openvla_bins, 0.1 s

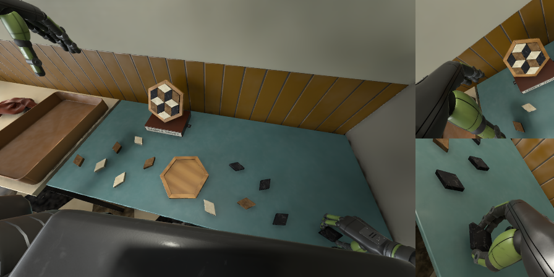R 424 326 472, 0 59 81, -41 -74 54, 35, tips 15 22 124, 24 72 125, 7 72 125, -10 40 63, -21 39 57. L -374 -200 346, 0 58 81, -12 81 -58, 96, tips 15 12 123, 21 -106 124, 4 -106 125, -13 -107 122, -28 -104 102. Base. Head 7 54. Camera 624, 0 -58 -81

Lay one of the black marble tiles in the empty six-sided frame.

120 113 134 129 126 125 53 128 128 128 128 128 128 128 128 128 128 128 128 128 128 128 128 128 128 128 128 128 255 128 128 128 128 128 128 128 128 128 128 128 128 128 128 128 128 128 128 128 128
